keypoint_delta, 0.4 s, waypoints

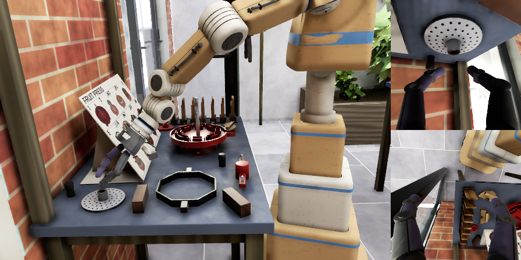R 231 163 1468, 0 100 0, -4 0 -100, 126, tips 0 -74 146, 0 74 147. L -265 370 745, -66 68 -33, 43 -1 -90, 40, tips 0 29 146, 0 -28 146. Base. Camera 441, -2 32 95, 100 5 0

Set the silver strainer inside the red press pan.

R500500500i500500500 L498540501497498506501497497t500499499i500499500 B500500500
